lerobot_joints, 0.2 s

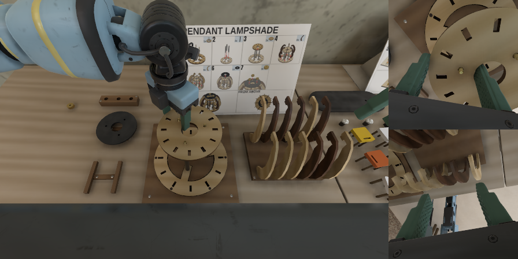R joints 121 81 -78 120 110 -97 47, 381 -361 268, -1 22 -98, -8 -97 -22, 60. L joints 122 22 -94 106 -84 88 -140, 439 46 187, -1 1 -100, -70 -72 0, 60. Torso joints 419. Base. Head 0 57. Camera 177 0 534, 54 0 -84, 0 -100 0
{"right_j1.pos": 121.4, "right_j2.pos": 81.2, "right_j3.pos": -78.1, "right_j4.pos": 120.3, "right_j5.pos": 110.0, "right_j6.pos": -96.8, "right_j7.pos": 47.0, "right_grip.pos": 55, "left_j1.pos": 121.8, "left_j2.pos": 21.8, "left_j3.pos": -93.6, "left_j4.pos": 106.1, "left_j5.pos": -84.2, "left_j6.pos": 87.6, "left_j7.pos": -140.3, "left_grip.pos": 55, "t1.pos": 419.4, "forward.pos": 0.0, "left.pos": 0.0, "turn_left.pos": 0.0, "pan.pos": 0.0, "tilt.pos": 57.0}

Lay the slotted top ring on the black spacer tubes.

{"right_j1.pos": 129.2, "right_j2.pos": 79.2, "right_j3.pos": -85.2, "right_j4.pos": 119.8, "right_j5.pos": 110.1, "right_j6.pos": -97.8, "right_j7.pos": 46.8, "right_grip.pos": 55, "left_j1.pos": 122.0, "left_j2.pos": 21.8, "left_j3.pos": -93.6, "left_j4.pos": 106.1, "left_j5.pos": -84.0, "left_j6.pos": 87.5, "left_j7.pos": -140.3, "left_grip.pos": 46, "t1.pos": 419.1, "forward.pos": 0.1, "left.pos": 0.0, "turn_left.pos": 0.0, "pan.pos": -0.1, "tilt.pos": 57.0}
